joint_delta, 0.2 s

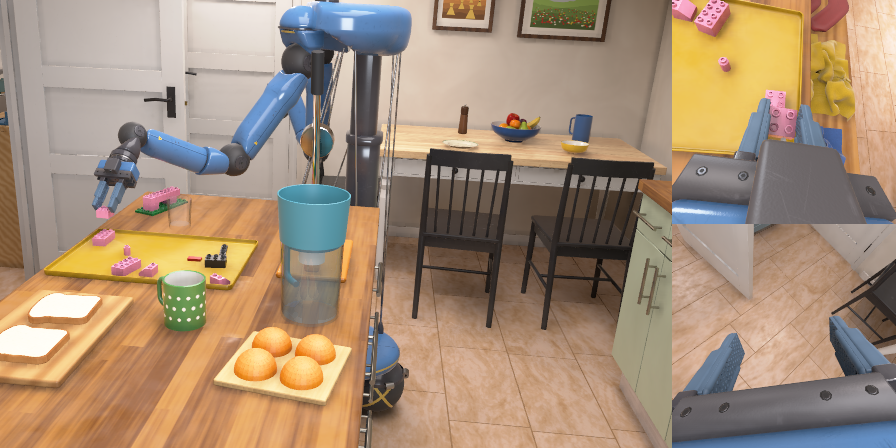R joints 55 -9 143 0 -87 152, 311 -540 100, 43 -60 -67, -54 -77 34, 94. L joints 44 33 81 -33 -75 40, 477 757 90, 5 77 -64, 100 -5 1, 30. Torso joints 664. Base. Camera -237 2289 599, 8 -95 -32, -99 -10 5

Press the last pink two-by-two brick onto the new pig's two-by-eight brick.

R501500500501500499500 L471437610505457471470 B500500500
